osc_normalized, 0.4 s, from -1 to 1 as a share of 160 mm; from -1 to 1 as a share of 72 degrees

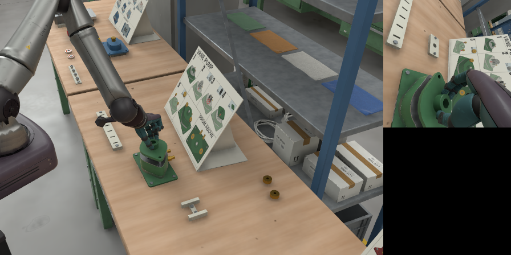R 477 -83 110, 19 -26 -95, 81 58 0, 28, tips 15 25 124, 23 68 125, 6 68 125, -10 43 56, -22 42 51. Base. Camera -226 -866 927, 61 53 -59, 66 -75 1

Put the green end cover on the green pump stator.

[0.003, -0.002, -0.084, 0.000, 0.000, 0.000, 0.72, 0.000, 0.000, 0.000, 0.000, 0.000, 0.000, 0.000, 0.000, 0.000, 0.000, 0.000, 0.000, 0.000, 0.000, 0.000, 0.000, 0.000, 0.000]
